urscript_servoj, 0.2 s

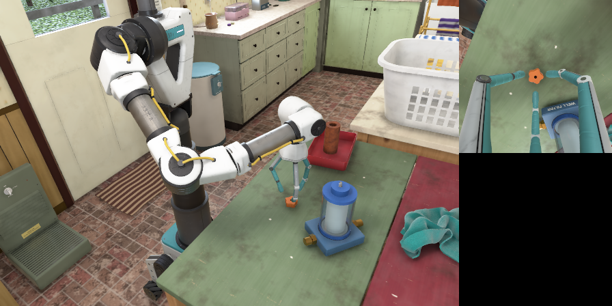R joints 52 22 -64 92 -125 99 -126, 468 -1 52, -1 0 -100, 100 8 -1, 54, tips 0 -34 200, 29 16 199, -29 17 200. Torso joints 438. Camera 785 -776 771, -48 68 -56, 84 54 -7
servoj([0.9010, 0.3906, -1.1138, 1.6084, -2.1873, 1.7270, -2.1938])
rq_move(177)
set_thumb([0.000, -0.034, 0.200])
set_index([0.029, 0.016, 0.199])
set_middle([-0.029, 0.017, 0.200])
set_torso([0.438])

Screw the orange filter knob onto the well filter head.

servoj([0.8804, 0.3919, -1.1283, 1.5842, -2.2063, 1.6892, -2.2082])
rq_move(176)
